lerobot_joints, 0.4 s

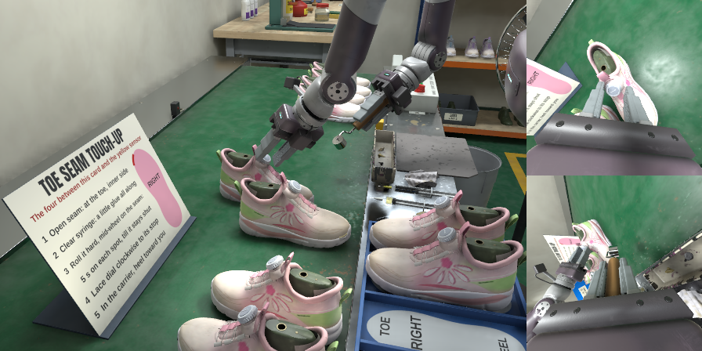R joints 37 43 59 75 -91 -53 -86, 417 -232 127, 50 63 -60, -37 -47 -80, 22. L joints -29 61 28 74 -134 24 -68, 559 -12 101, 62 0 -79, -58 -67 -46, 36. Torso joints 856. Base. Camera 197 795 512, 38 -80 -46, -91 -42 0
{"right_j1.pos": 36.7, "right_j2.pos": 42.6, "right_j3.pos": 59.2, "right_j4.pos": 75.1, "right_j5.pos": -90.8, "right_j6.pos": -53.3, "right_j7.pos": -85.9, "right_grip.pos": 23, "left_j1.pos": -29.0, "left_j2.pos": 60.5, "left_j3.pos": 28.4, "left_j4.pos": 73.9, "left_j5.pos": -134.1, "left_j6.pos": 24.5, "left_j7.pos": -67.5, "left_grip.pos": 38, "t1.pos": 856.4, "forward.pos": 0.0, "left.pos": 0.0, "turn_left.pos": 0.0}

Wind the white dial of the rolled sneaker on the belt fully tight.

{"right_j1.pos": 36.8, "right_j2.pos": 42.6, "right_j3.pos": 59.2, "right_j4.pos": 75.2, "right_j5.pos": -90.8, "right_j6.pos": -53.4, "right_j7.pos": -86.0, "right_grip.pos": 13, "left_j1.pos": -29.4, "left_j2.pos": 56.5, "left_j3.pos": 32.5, "left_j4.pos": 73.8, "left_j5.pos": -133.9, "left_j6.pos": 24.5, "left_j7.pos": -53.3, "left_grip.pos": 38, "t1.pos": 856.4, "forward.pos": -0.1, "left.pos": 0.0, "turn_left.pos": 0.0}
